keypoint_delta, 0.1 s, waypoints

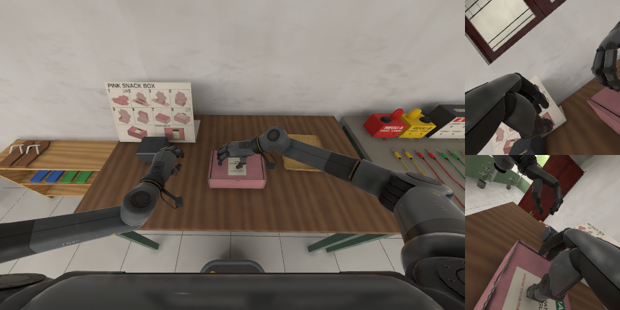R -12 537 382, -33 94 4, -94 -33 11, 60, tips 17 8 124, 27 84 125, 6 85 125, -16 85 121. L -199 473 349, 7 77 63, -7 64 -77, 20, tips 16 -28 124, 25 -65 125, 6 -65 124, -14 -65 121. Base. Head 0 52. Camera 1426, 0 78 62, 100 0 0

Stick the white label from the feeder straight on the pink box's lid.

R501513499504502499496498501t501499500i500500500m500499501r500499500 L500501500499502497500496504t500500500i500500500m500501500r500501500 B500500499
